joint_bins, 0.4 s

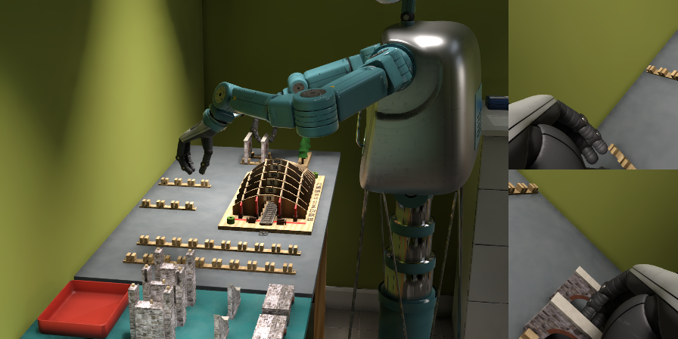R joints 64 55 -80 75 67 -34 16, 581 -371 74, 3 0 -100, 98 19 3, 26, tips 15 27 124, 24 67 126, 7 67 126. L joints 65 75 -67 109 58 -58 41, 500 381 202, 0 0 -100, -100 0 0, 14, tips 15 -32 124, 24 -62 125, 7 -61 126. Torso joints 368. Base. Camera -295 2091 817, 33 -89 -31, -94 -35 0

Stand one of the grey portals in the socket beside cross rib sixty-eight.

128 128 128 128 128 128 128 43 128 133 128 128 123 128 128 123 128 128 128 128 128 128 128 128 39 128 128 128 128 128 128 128 128 128 128 128 128 128
